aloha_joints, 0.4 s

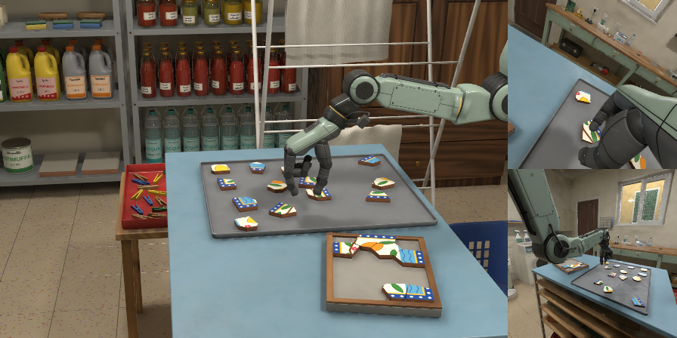R joints -30 10 92 4 -65 3, 556 317 74, -6 9 -99, 88 47 -1, 18, tips 19 30 149, 20 82 150, 8 52 90, -14 48 80. Torso joints 798. Base. Camera 53 1732 758, 38 -84 -39, -91 -41 1
[-0.516, 0.171, 1.605, 0.076, -1.132, 0.057, 0.16, 0.019, 0.030, 0.149, 0.020, 0.082, 0.150, 0.008, 0.052, 0.090, -0.014, 0.048, 0.080, 0.798, 0.000, 0.000, 0.000]

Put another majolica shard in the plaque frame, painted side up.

[-0.407, 0.249, 1.493, -0.154, -1.109, 0.397, 0.16, 0.019, 0.030, 0.149, 0.020, 0.082, 0.150, 0.008, 0.053, 0.090, -0.014, 0.048, 0.080, 0.798, 0.000, 0.000, 0.000]
